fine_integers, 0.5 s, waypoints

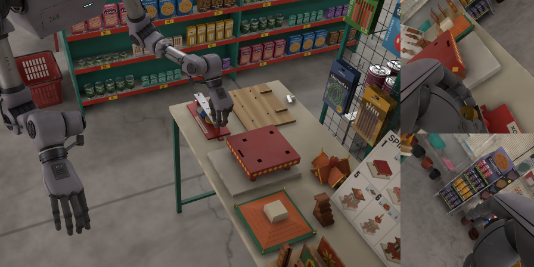R 516 -363 267, 18 -28 -94, 96 -16 23, 96, tips 15 -12 123, 26 105 124, 5 106 125, -16 106 122, -40 102 103. L 408 325 72, 1 0 -100, -93 38 -1, 19, tips 17 -30 124, 22 -62 125, 5 -65 125, -12 -43 56, -28 -40 51. Base. Camera 1129 -596 1065, -49 56 -67, 75 67 1
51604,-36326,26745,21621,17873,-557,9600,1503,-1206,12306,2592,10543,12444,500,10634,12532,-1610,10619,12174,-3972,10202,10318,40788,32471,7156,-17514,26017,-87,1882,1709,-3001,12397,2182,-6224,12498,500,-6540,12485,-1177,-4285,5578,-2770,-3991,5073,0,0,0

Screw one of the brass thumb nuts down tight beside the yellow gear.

51645,-36254,26718,21624,17874,-547,9600,1499,-1201,12307,2591,10539,12445,500,10631,12533,-1610,10615,12175,-3972,10200,10320,41056,32940,7185,-24046,20169,55,2994,1576,-2369,12379,2252,-6946,12483,500,-7078,12475,-1173,-4189,5829,-2758,-3945,5269,12,1,-2
